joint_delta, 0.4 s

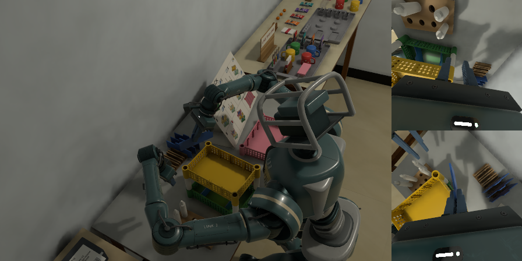R joints 93 30 -72 104 -91 80 17, 471 -13 259, 27 42 -87, 85 -53 0, 3. L joints 102 46 -93 94 -69 86 -48, 478 177 198, -5 -26 -96, 99 -11 -2, 28. Torso joints 264. Base. Camera -150 789 1291, 43 -57 -70, -85 -52 -10

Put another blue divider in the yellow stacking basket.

R491505518633563485460497 L499500499501499499500500 T501 B500500500
